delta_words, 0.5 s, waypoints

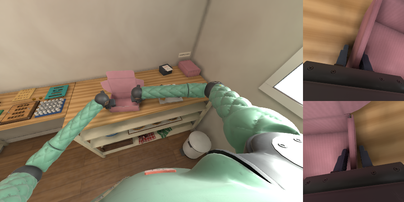R -116 691 596, -8 90 43, 98 -1 22, 31. L -345 693 539, -8 90 43, 98 -2 21, 27. Base. Head -15 49. Camera 712, 0 76 65, 100 0 0

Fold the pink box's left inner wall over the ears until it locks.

R right 5 up 35 near 20 tipaway 1 ccw 1 tipleft 1 close 1 L right 5 up 25 near 15 tipaway 1 ccw 1 tipleft 1 open 3 B500500500 E501500
